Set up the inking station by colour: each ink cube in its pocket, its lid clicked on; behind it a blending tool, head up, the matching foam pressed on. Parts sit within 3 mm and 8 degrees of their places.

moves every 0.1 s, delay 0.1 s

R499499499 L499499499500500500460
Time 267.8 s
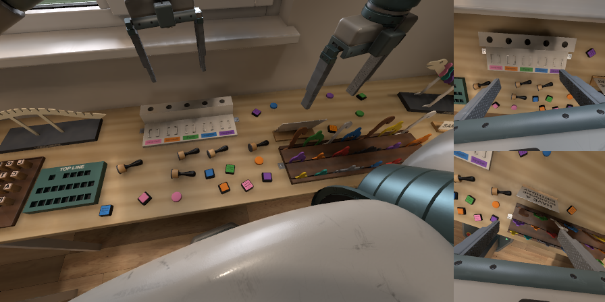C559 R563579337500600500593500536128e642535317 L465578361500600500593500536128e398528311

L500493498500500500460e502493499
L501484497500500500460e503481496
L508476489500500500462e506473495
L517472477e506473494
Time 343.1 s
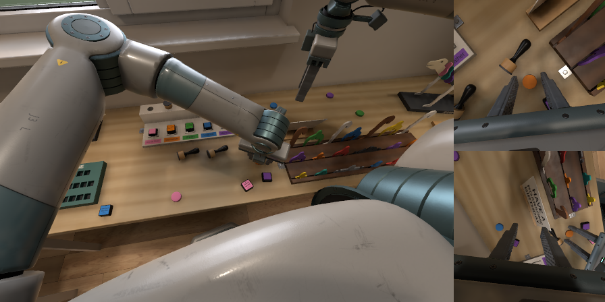C559 R557595361501600500465500406050e634532327 L528638326511595528593500464050e443544323

hold
L499500499500500500476
hold
hold
hold
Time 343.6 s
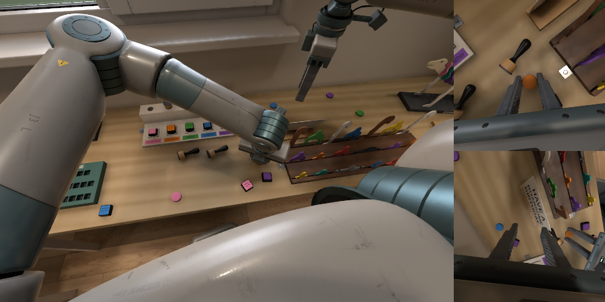C559 R557595361501600500465500406050e634532327 L528638326511595528593500464031e443544323

L500498499
L500490499
L498479500500499500500
L494463502500497500500
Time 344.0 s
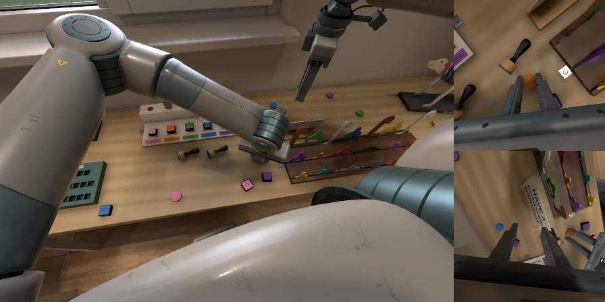C559 R557595361501600500465500406050e634532327 L528638326511595528593500464027e443544323

L489451505500494500500
L480441511500492500500
L471439516500490500500
L457448524500490500500
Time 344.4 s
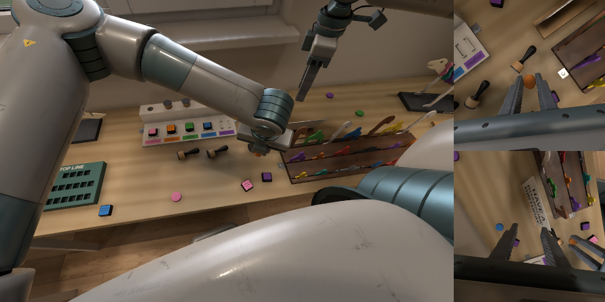C559 R557595361500600500465500406050e634532327 L525624328509595528595500469027e439534322

L446461530500489500500
L437476536500489500500
L433485539500489500500
L431493540500489501500
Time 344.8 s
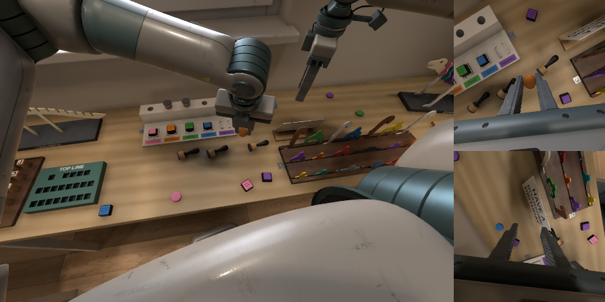C559 R557595361500600500465500406050e634532327 L509609337506595529598500481027e422525318

L431497539500490501500
L431500539500489501500
L431501539500489500500e454505483
L431503539500489500500
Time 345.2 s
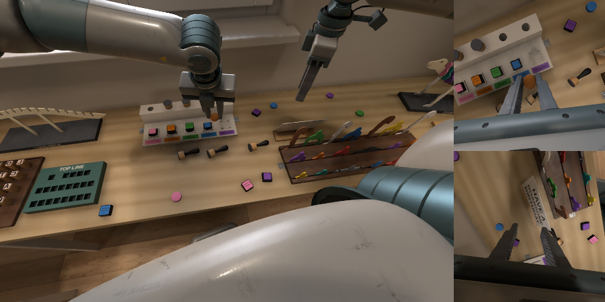C559 R557595361500600500465500406050e634532327 L486607351502596529600500493027e403526313

L431503540501489500500
L432505539501490500500
L433507539501490501500
L439508534500491501500
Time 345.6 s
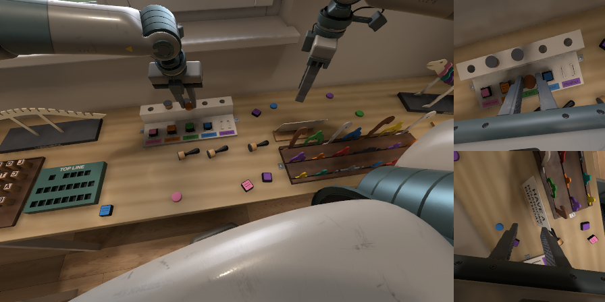C559 R557595361501600500465500406050e634532327 L463609364499596529600499506027e389529307

L449507529500492501500
L463505520501494500500
L475503513
L486501506
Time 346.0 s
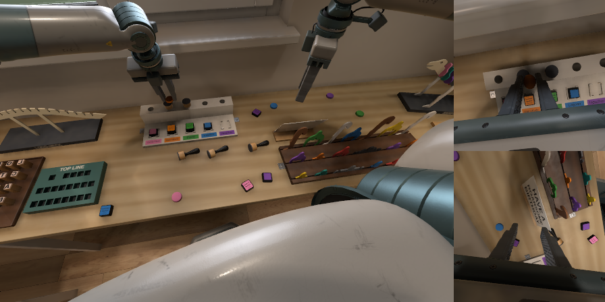C559 R557595361501600500465500406050e635532327 L445612375496596528599500515027e383532303

hold
hold
hold
L500499499
hold
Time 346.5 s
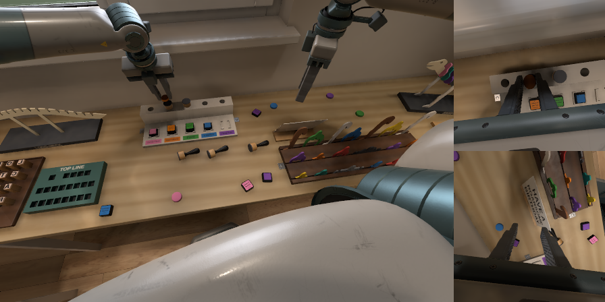C559 R557595361501600500465500406050e634532327 L442612377495595529599500516027e381533302

L500502499
L501506499
L501510499
L501510499
L500508499
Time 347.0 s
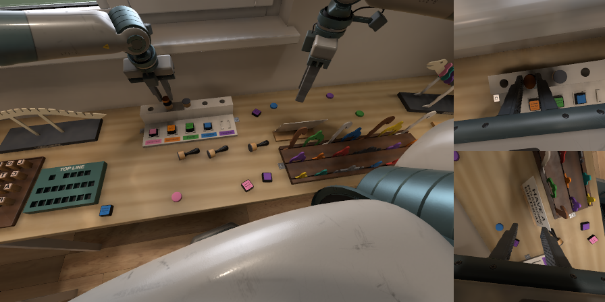C559 R557595361501600500465500406050e634532327 L442614377495595529599500516027e381534303

L500505499
hold
hold
hold
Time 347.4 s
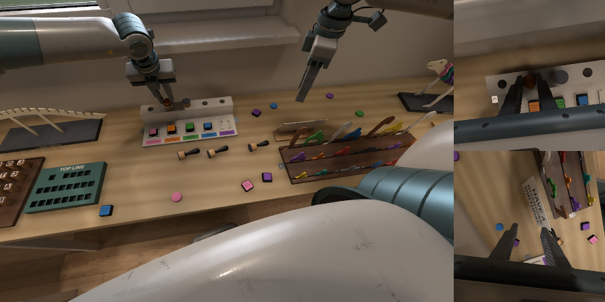C559 R557595361501600500465500406050e634532327 L442617377495595529599500516027e381536303

L499499499500500500512
hold
hold
hold
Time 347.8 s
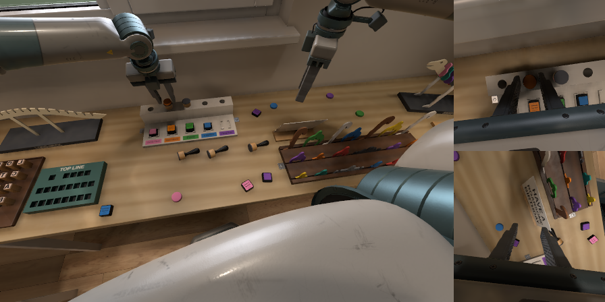C559 R557595361501600500465500406050e634532327 L442617377495595529599500516039e381536303

hold
L500496498
L500493499
L499490501
L499490503
hold
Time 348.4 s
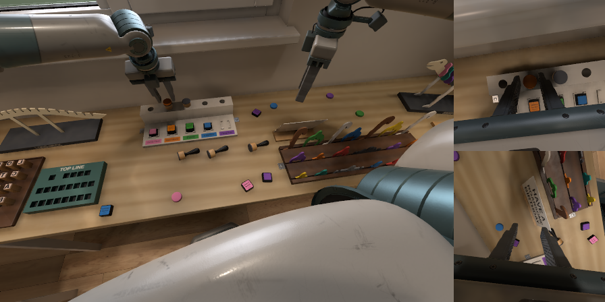C559 R557595361501600500465500406050e634532327 L442615377495596529599500516039e381535303

L499496501
hold
hold
hold
L500499499500500500470
